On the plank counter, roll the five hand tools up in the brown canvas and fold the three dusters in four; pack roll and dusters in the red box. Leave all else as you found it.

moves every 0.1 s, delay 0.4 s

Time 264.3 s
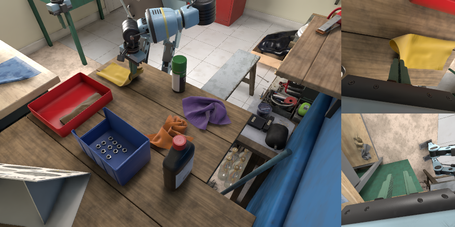C549 R358656543504600497560500580026e320605613 L454671464492599507423489563003e532605481

L483494511496500495500
L484495512496500495500
L484496512495501495500
L484498512495500495500e473492502
L483500512496500494500e473493503
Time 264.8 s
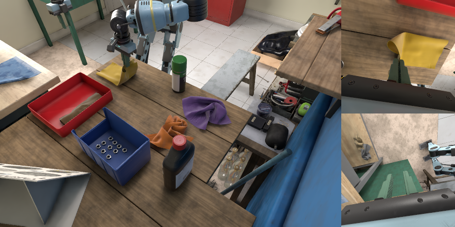C549 R358656543504600497560500580026e320605613 L446666470499600501422498563003e522602480

L483501512496500494500e472496504
L484502511495500494500e470495506
L484505511494500494500e470497507
L484507511495500494500
L485508511495500494500
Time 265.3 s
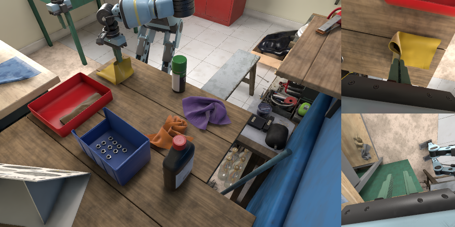C549 R358656543504600497560500580026e320606613 L437664476509599493423511563003e509598481

L485506511495500494500
L485508511495500494500
L485510510495500494500
L486512510495500494500
L487513510496500495500
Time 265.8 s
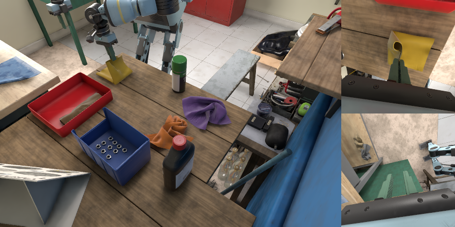C549 R358656543504600497560500580026e320605613 L428667482520597484425526561003e493598485

L487514509496500496500
L488514508496500496500
L489513507496500496500
L491511506497500496500
L493508505498501497500
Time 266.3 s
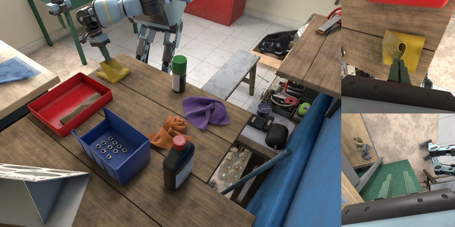C549 R358656543504600497560500580026e320605613 L421673488530592476428539558003e478601491

L495506503499501498500
L498503501499500499500
hold
hold
L499502501
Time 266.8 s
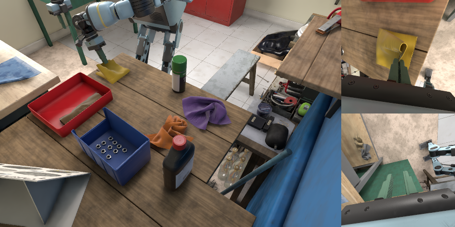C549 R358656543504600497560500580026e320605613 L415679491536588470432547556003e468606498

L498504502499500499500
L498506502499499498500
L497507503
L497507503499499499500
L497507503e493503506
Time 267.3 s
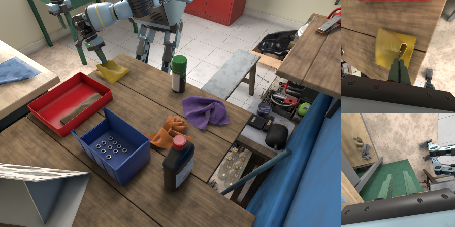C549 R358656543504600497560500580026e320605613 L414680492537588470432548556003e467607498

L498507502499499499500e493502506
L498506502499499499500
L498504502
L499503501499500499500
hold
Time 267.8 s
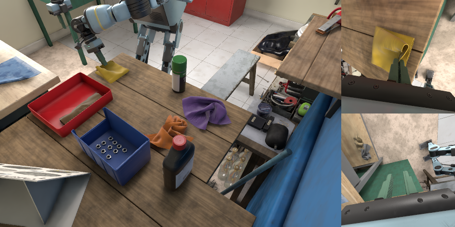C549 R358656543504600497560500580026e320605613 L413683493540586469432551554003e464610501

hold
hold
L501499500500500500510
L502498499500500500512
L502497498
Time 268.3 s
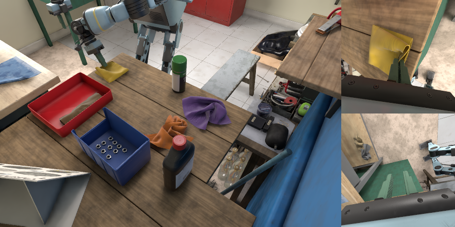C549 R358656543504600497560500580026e320605613 L412685494541585468433552552003e462611503

L501497499
L500496500
L498495501
L498496501
hold
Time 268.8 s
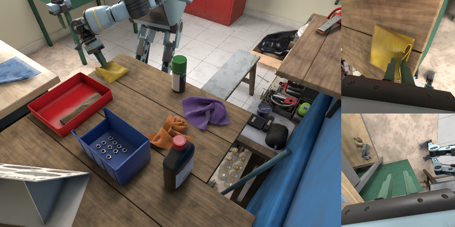C549 R358656543504600497560500580026e320605613 L413685493541585468433552552015e462610503

hold
hold
L497494503e500501501
L495487505501500500504e501502500
L496481504503500503500
L500479501505500506503
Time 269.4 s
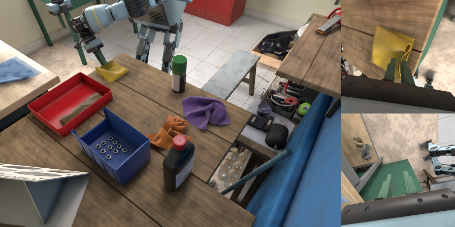C549 R358656543504600497560500580026e320605613 L412683494541585468433552552015e462609503

L504478497507501509500
L509480495508501511500
L512480492508501511500
L514481491508501510503
L516484490507500508500
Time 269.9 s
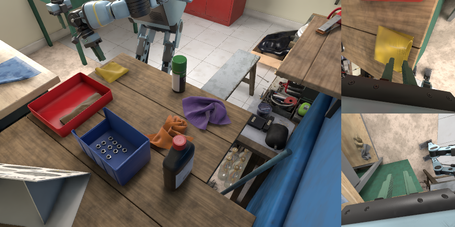C549 R358656543504600497560500580026e320605613 L411676495537588471431547554021e465607500

L517486488506500506500
L518486486505500505500
L519487486505500505500e530492489
L519487486505500506500
L519488486504500506503
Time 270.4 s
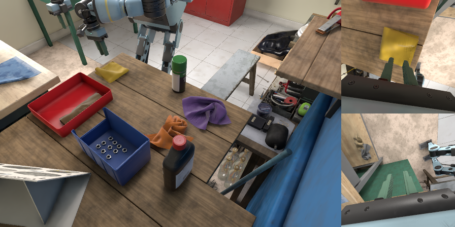C549 R358656543504600497560500580026e320605613 L418666491520597484425526561024e483602489

L517489488504500505500
L514490489504500504500
L510492491503500503500
L507495494502500502500
L504498497
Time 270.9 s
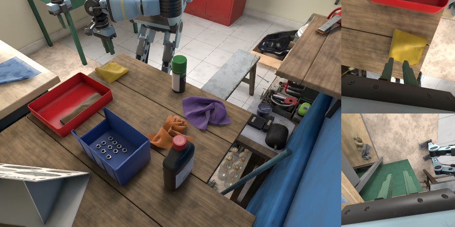C549 R358656543504600497560500580026e320605613 L427659484509599492423512563027e500600483

hold
hold
R508501494500500501500 L509495496500496500500
R518502487499500502500 L519489491500492501500
R527503481499500503500 L528484485500488501500
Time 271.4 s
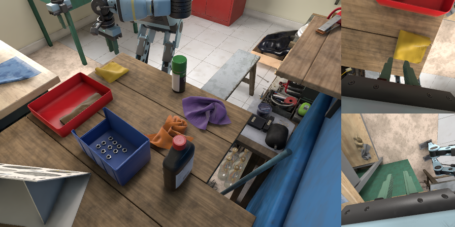C549 R358656543504600497560500580026e320605613 L433655480504600497423505563027e508599481

R532503478498500503500 L533482483501486501503
R533504477498500503500 L535481482501486501500e535491501
R534504477498500503500 L535481483501486501500e535489503
R534504476498500503500 L535481483501485501500
R534504476498500503500 L536482483501485501500
